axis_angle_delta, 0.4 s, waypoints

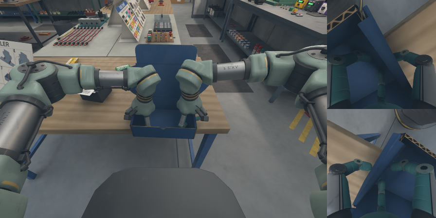R 480 -108 30, 6 -10 -99, 5 99 -10, 46, tips 0 -32 133, 26 15 133, -27 16 133. L 492 101 6, 4 19 -98, 5 98 19, 48, tips 0 32 135, 28 -17 132, -27 -16 133. Base. Head 0 46. Camera 104 1 491, 69 0 -72, 0 -100 0

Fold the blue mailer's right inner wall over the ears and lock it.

right position: 0.0 -0.2 -0.7; rotation: -1.00 0.08 0.00 5.9; gripper: 4.6; thumb: 0.0 0.1 0.0; index: 0.0 -0.2 0.0; middle: 0.0 -0.1 0.0
left position: 0.0 0.0 -0.9; rotation: 0.85 -0.52 -0.03 1.0; gripper: 5.9; thumb: 0.0 -0.1 -0.1; index: 1.2 -1.2 0.9; middle: 0.0 0.0 0.0
base: 0.0 0.0 0.0
head: -0.2 0.0
